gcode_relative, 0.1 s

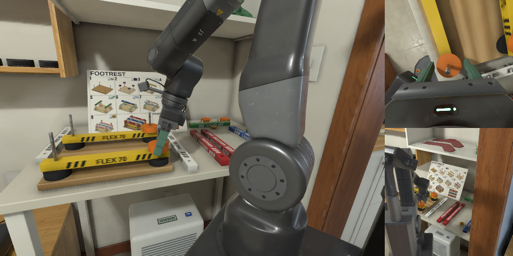R 367 -28 75, 23 21 -95, 67 -75 0, 74. Base. Camera 12 324 286, 54 -79 -30, -82 -58 4

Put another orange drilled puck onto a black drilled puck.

G91 G1 X-0.5 Y0.3 Z1.6
